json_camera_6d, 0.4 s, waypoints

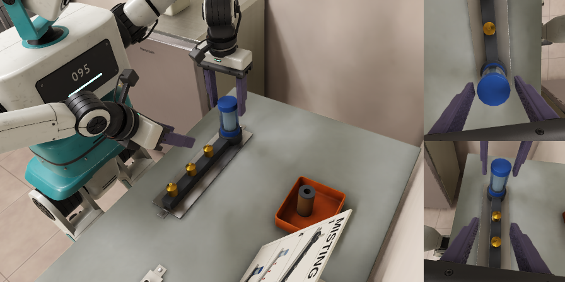R -77 -11 796, 51 13 85, 76 40 -52, 56. L 42 -93 908, 10 71 70, -84 -32 44, 72. Base. Camera 695, -10 -71 -70
{"right": {"position": [-0.077, -0.011, 0.796], "rotation": [0.406, -0.908, -0.099, 0.760, 0.396, -0.516], "gripper": 0.056}, "left": {"position": [0.042, -0.093, 0.908], "rotation": [-0.532, 0.632, -0.563, -0.841, -0.316, 0.440], "gripper": 0.072}, "base": [0.000, 0.000, 0.000]}

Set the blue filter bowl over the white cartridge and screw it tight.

{"right": {"position": [-0.077, -0.011, 0.796], "rotation": [0.406, -0.908, -0.099, 0.760, 0.396, -0.516], "gripper": 0.056}, "left": {"position": [0.045, -0.145, 0.875], "rotation": [-0.532, 0.632, -0.564, -0.841, -0.315, 0.440], "gripper": 0.072}, "base": [0.000, 0.000, 0.000]}
